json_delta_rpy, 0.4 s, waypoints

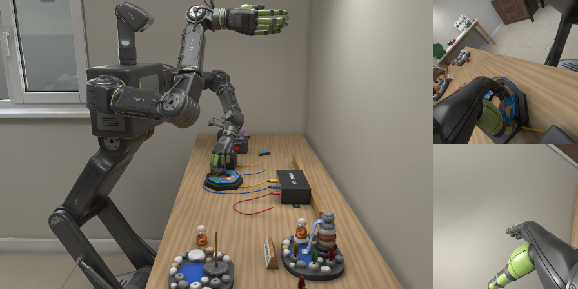R 558 -93 631, 72 67 15, 69 -69 -23, 96, tips 15 -12 123, 21 106 124, 4 106 125, -13 107 122, -28 104 102. L 322 143 36, -1 -2 -100, 21 98 -2, 46, tips 15 -15 124, 24 -75 125, 6 -77 125, -10 -42 58, -22 -41 52. Base. Camera 753 -1347 579, -27 92 -27, 96 28 -1

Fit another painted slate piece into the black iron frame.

{"right": {"position": {"x": 0.1, "y": 0.5, "z": 0.5}, "rotation": {"roll": 0.0, "pitch": -0.1, "yaw": 0.0}}, "left": {"position": {"x": -0.6, "y": 0.9, "z": -0.7}, "rotation": {"roll": 0.2, "pitch": -0.3, "yaw": 0.3}, "grip": 0.34, "thumb": {"thumb_x": 0.5, "thumb_y": -7.9, "thumb_z": -0.6}, "index": {"index_x": -0.4, "index_y": 2.6, "index_z": -0.4}, "middle": {"middle_x": -0.1, "middle_y": 4.0, "middle_z": -0.9}, "ring": {"ring_x": -0.1, "ring_y": 0.6, "ring_z": 0.6}, "little": {"little_x": 0.6, "little_y": 0.8, "little_z": 0.5}}, "base": {"forward": -0.2, "left": 0.3, "turn_left": 0.0}}
